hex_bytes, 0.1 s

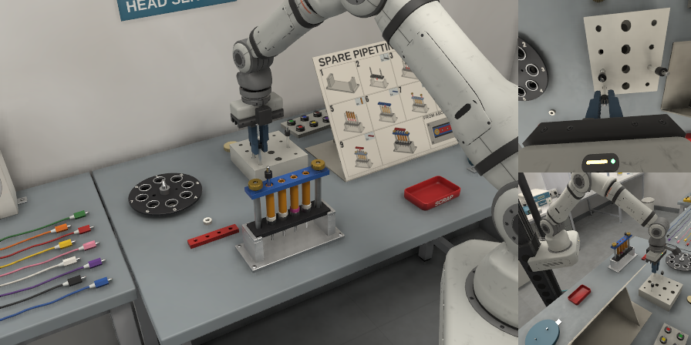R -34 571 1038, 0 100 0, 90 0 44, 13. Base. Camera 665, -3 52 85, 100 6 0

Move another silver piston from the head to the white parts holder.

7FC80381D800800800EBE800800800
